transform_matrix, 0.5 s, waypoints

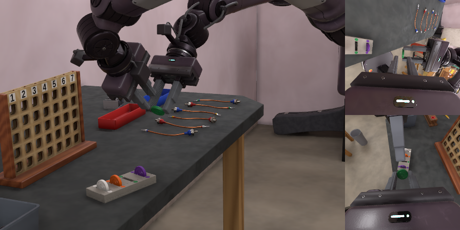R 476 234 147, 0 71 -71, 100 0 0, 31. L 476 282 176, 0 -71 -70, 0 -70 71, 24. Camera -172 1236 439, 51 -82 -25, -86 -52 -3
right matrix: 0.000 1.000 0.001 0.476 0.706 0.000 0.708 0.234 0.708 0.001 -0.706 0.147; gripper: 0.031
left matrix: 1.000 0.001 0.001 0.476 0.002 -0.705 -0.710 0.282 0.000 0.710 -0.705 0.176; gripper: 0.024

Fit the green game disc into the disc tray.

right matrix: -0.003 1.000 0.004 0.476 0.712 -0.001 0.702 0.233 0.702 0.005 -0.712 0.147; gripper: 0.000
left matrix: 1.000 -0.001 -0.003 0.477 -0.003 -0.710 -0.704 0.254 -0.001 0.704 -0.710 0.150; gripper: 0.016
